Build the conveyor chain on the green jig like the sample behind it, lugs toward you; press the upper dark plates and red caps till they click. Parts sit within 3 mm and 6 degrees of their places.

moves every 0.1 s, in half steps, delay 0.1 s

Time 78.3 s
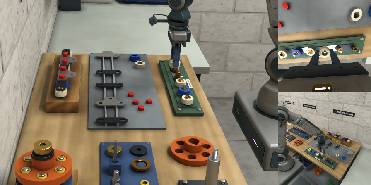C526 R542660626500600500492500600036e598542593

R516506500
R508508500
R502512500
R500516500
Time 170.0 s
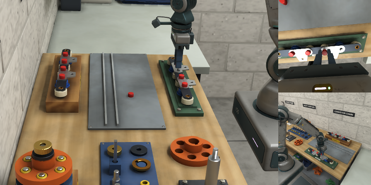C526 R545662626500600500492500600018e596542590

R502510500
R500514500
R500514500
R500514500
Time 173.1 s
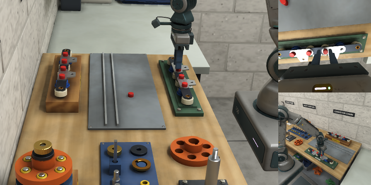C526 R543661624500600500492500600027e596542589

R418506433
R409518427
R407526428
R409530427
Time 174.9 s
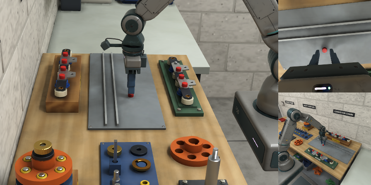C526 R504671592500600500492500600035e569554583

R500522500
R500516500
R500508500
R500504500
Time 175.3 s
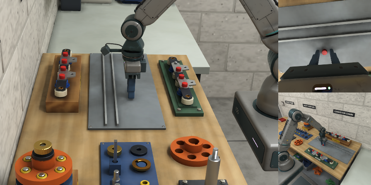C526 R504675592500600500492500600035e567555583

hold
hold
R500498500500500500465
hold
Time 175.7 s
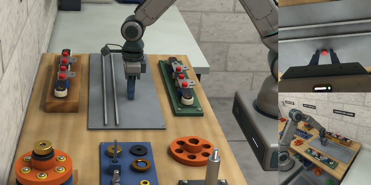C526 R504675592500600500492500600032e566555583

R500500500
hold
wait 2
R502488501
R505476505
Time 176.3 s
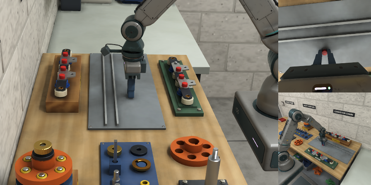C526 R504675592500600500492500600018e566555583

R518468523
R531468542
R546470563
R558472579
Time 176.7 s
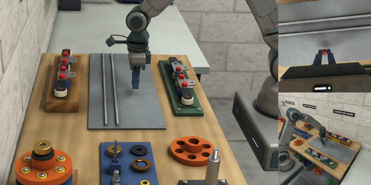C526 R509668599500600500492500600018e572552584

R565476585
R566478587
R566482587
R566486587
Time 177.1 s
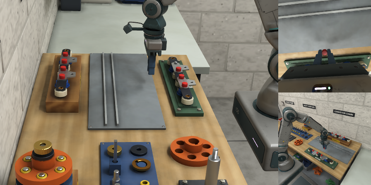C526 R522663617500600500492500600018e582547590

R564488586
R561488582
R552492570
R542494554
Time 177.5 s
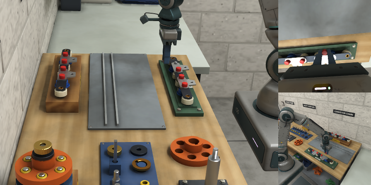C526 R536661636499600500492500600018e589545595

R524496533
R512498516
hold
hold
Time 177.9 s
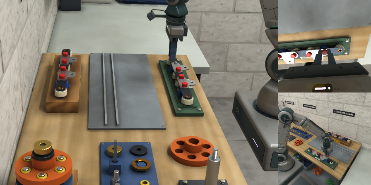C526 R540660642500600500492500600018e591545598

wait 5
R506502501
R513504501
R515506501
R515506501
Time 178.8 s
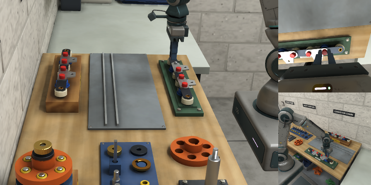C526 R541661642500600500492500600018e592545598

R511508502
R506508501
R502510500
R500512500
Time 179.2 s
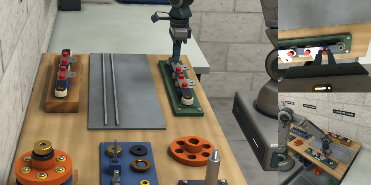C526 R544662642500600500492500600018e592545598

R500514500
R500514500
hold
hold
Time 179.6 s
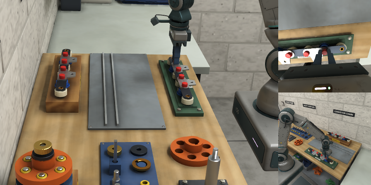C526 R544665642500600500492500600018e591545599

R500512500
R500516500
R500520500
R500522500498500499500
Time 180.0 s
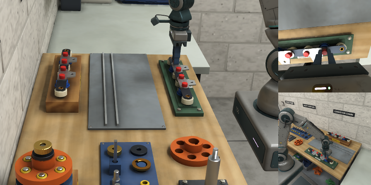C526 R544665642499600501492499600018e590545599

hold
R500518500
R500512500
R500504500
hold
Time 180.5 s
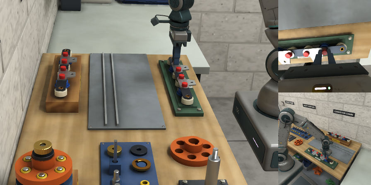C526 R544665642500600500492500600018e590546600

R500502500
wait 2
R500502500500500500510
R500502500500500500509
hold
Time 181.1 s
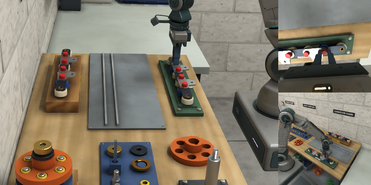C526 R544665642500600500492500600027e590546599

hold
R500500500
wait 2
R500486500
R500470500
R500452500
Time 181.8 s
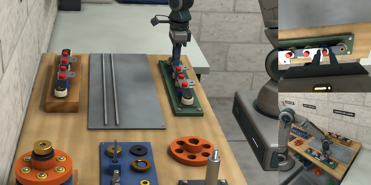C526 R544664642500600500492500600027e591545599

R500438500500500500540
R500422500500500500540
R500414500500500500534
R500414500
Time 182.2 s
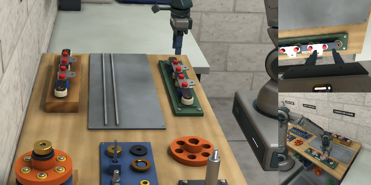C526 R544651642500600500492500600065e597542594

R498422500
R498438500
R500454500
R500472500
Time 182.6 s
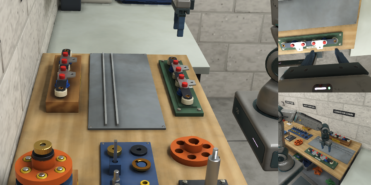C526 R544634642500600500492500600070e604540589

R500486500
hold
hold
hold
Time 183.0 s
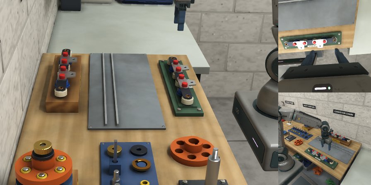C526 R544630642500600500492500600070e605539588

hold
hold
hold
hold
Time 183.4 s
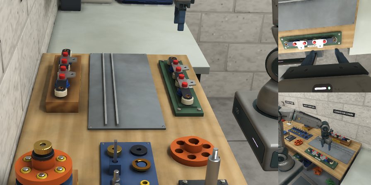C526 R544630642500600500492500600070e605539588

hold
hold
hold
hold
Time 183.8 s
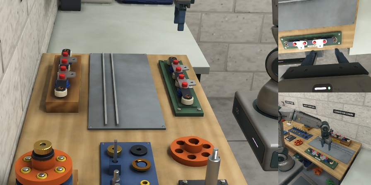C526 R544630642500600500492500600070e605539588

done
